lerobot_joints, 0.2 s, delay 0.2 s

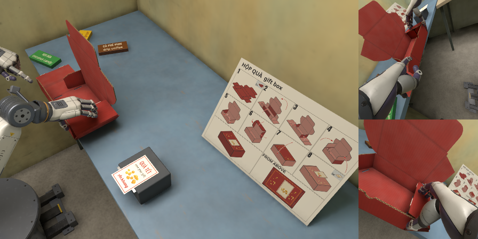R joints 17 25 -16 118 23 -75 19, 560 -178 881, 21 13 -97, 96 18 24, 89, tips 15 -4 124, 20 99 125, 4 101 124, -12 94 122, -28 95 107. L joints 2 23 -8 138 40 -95 -8, 386 150 866, 1 -2 -100, -73 68 -2, 0, tips 38 -83 86, 27 -143 97, 6 -40 64, -9 -38 58, -13 -29 83. Torso joints 668. Camera 572 -894 1604, 30 58 -76, 89 -46 -1
{"right_j1.pos": 17.1, "right_j2.pos": 24.7, "right_j3.pos": -15.6, "right_j4.pos": 118.3, "right_j5.pos": 22.8, "right_j6.pos": -74.9, "right_j7.pos": 18.6, "right_grip.pos": 93, "right_thumb_x.pos": 14.9, "right_thumb_y.pos": -4.2, "right_thumb_z.pos": 124.5, "right_index_x.pos": 20.3, "right_index_y.pos": 99.3, "right_index_z.pos": 124.8, "right_middle_x.pos": 3.7, "right_middle_y.pos": 101.2, "right_middle_z.pos": 124.3, "right_ring_x.pos": -12.1, "right_ring_y.pos": 93.9, "right_ring_z.pos": 122.0, "right_little_x.pos": -27.6, "right_little_y.pos": 94.6, "right_little_z.pos": 107.1, "left_j1.pos": 2.0, "left_j2.pos": 23.3, "left_j3.pos": -8.4, "left_j4.pos": 138.5, "left_j5.pos": 39.7, "left_j6.pos": -94.8, "left_j7.pos": -8.2, "left_grip.pos": 0, "left_thumb_x.pos": 38.0, "left_thumb_y.pos": -83.3, "left_thumb_z.pos": 86.3, "left_index_x.pos": 27.1, "left_index_y.pos": -143.3, "left_index_z.pos": 96.6, "left_middle_x.pos": 5.5, "left_middle_y.pos": -40.2, "left_middle_z.pos": 63.7, "left_ring_x.pos": -9.4, "left_ring_y.pos": -38.1, "left_ring_z.pos": 58.3, "left_little_x.pos": -13.2, "left_little_y.pos": -28.8, "left_little_z.pos": 83.4, "t1.pos": 668.0}

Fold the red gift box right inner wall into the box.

{"right_j1.pos": 17.4, "right_j2.pos": 24.5, "right_j3.pos": -15.7, "right_j4.pos": 118.2, "right_j5.pos": 22.6, "right_j6.pos": -75.0, "right_j7.pos": 18.7, "right_grip.pos": 89, "right_thumb_x.pos": 14.8, "right_thumb_y.pos": -3.8, "right_thumb_z.pos": 124.5, "right_index_x.pos": 21.5, "right_index_y.pos": 95.1, "right_index_z.pos": 125.5, "right_middle_x.pos": 4.2, "right_middle_y.pos": 98.5, "right_middle_z.pos": 125.0, "right_ring_x.pos": -12.1, "right_ring_y.pos": 92.0, "right_ring_z.pos": 122.0, "right_little_x.pos": -27.6, "right_little_y.pos": 93.8, "right_little_z.pos": 107.5, "left_j1.pos": 2.0, "left_j2.pos": 23.5, "left_j3.pos": -8.1, "left_j4.pos": 138.2, "left_j5.pos": 40.1, "left_j6.pos": -94.7, "left_j7.pos": -8.3, "left_grip.pos": 0, "left_thumb_x.pos": 38.7, "left_thumb_y.pos": -83.3, "left_thumb_z.pos": 85.9, "left_index_x.pos": 27.3, "left_index_y.pos": -144.0, "left_index_z.pos": 96.0, "left_middle_x.pos": 5.6, "left_middle_y.pos": -40.4, "left_middle_z.pos": 64.4, "left_ring_x.pos": -9.4, "left_ring_y.pos": -37.9, "left_ring_z.pos": 58.9, "left_little_x.pos": -12.3, "left_little_y.pos": -28.7, "left_little_z.pos": 78.6, "t1.pos": 667.6}
